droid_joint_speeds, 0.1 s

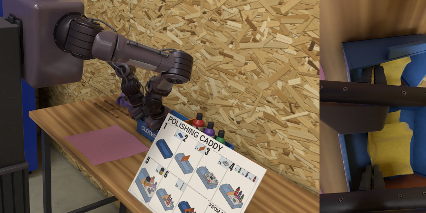R joints 74 24 -115 85 -35 -29 51, 542 -56 31, 43 14 -89, 90 0 43, 3. L joints 69 26 -109 84 -31 -27 43, 541 33 30, 42 -24 -88, 90 0 43, 4. Torso joints 876. Base. Camera -494 -1306 846, 58 72 -39, 80 -60 8

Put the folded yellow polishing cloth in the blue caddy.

[0.00, 0.00, 0.00, 0.00, 0.00, 0.00, 0.00, 0.87, 0.00, 0.00, 0.00, 0.00, 0.00, 0.00, 0.00, 0.86, 0.000, 0.000, 0.000, 0.00]
